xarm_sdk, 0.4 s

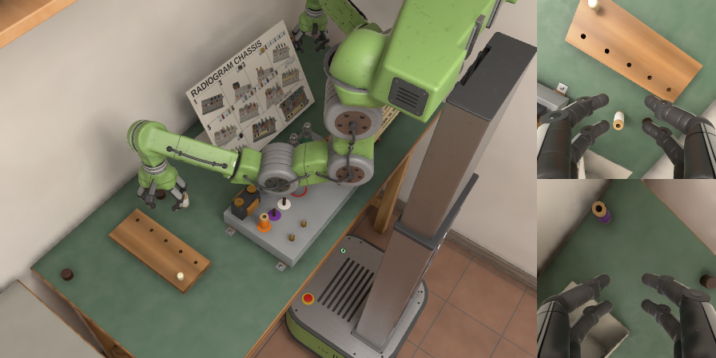R 513 -353 121, 10 -9 -99, -75 -66 -1, 36, tips 19 -26 147, 18 26 147, -18 26 147, -18 -26 147. L 462 415 148, 0 0 -100, 88 48 0, 42, tips 18 29 147, 18 -29 147, -18 -29 146, -18 28 147. Base. Camera -219 904 1341, 34 -48 -81, -81 -59 1
right.set_servo_cartesian([513.1, -352.7, 121.3, -179.3, -7.7, -48.4])
right.set_gripper_position(245)
right.move_thumb(18.5, -26.2, 146.7)
right.move_index(18.4, 26.2, 146.6)
right.move_middle(-18.4, 26.2, 146.6)
right.move_ring(-18.4, -26.3, 146.8)
left.set_servo_cartesian([462.3, 415.5, 147.8, -179.7, 0.0, 118.6])
left.set_gripper_position(281)
left.move_thumb(18.1, 28.8, 147.0)
left.move_index(18.4, -29.0, 146.8)
left.move_middle(-18.4, -28.7, 146.5)
left.move_ring(-18.4, 28.4, 146.5)
base.move(0.0, 0.0, 0.0)

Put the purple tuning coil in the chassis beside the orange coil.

right.set_servo_cartesian([587.9, -388.0, 102.0, -179.6, -9.3, -47.1])
right.move_index(18.4, 25.6, 146.8)
right.move_middle(-18.4, 26.5, 146.7)
right.move_ring(-18.4, -26.6, 146.8)
left.set_servo_cartesian([464.1, 414.9, 147.1, -179.7, -0.1, 118.6])
left.set_gripper_position(283)
left.move_thumb(18.1, 29.7, 147.0)
left.move_index(18.4, -28.9, 146.9)
left.move_middle(-18.4, -28.4, 146.6)
left.move_ring(-18.4, 28.7, 146.6)
base.move(0.1, 0.0, 0.0)
